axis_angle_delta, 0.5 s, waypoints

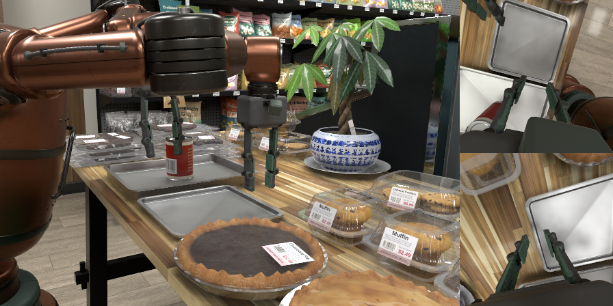R 583 -331 67, 0 0 -100, -100 0 0, 40. L 418 -183 128, 0 -22 -98, -100 0 0, 53. Camera 79 -1080 319, 48 85 -21, 87 -49 1

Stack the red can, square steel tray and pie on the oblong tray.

right position: 0.0 0.0 0.0; rotation: 0.55 -0.83 0.07 0.3
left position: -6.2 -8.8 -6.4; rotation: 1.00 -0.03 0.00 12.8; gripper: 4.0
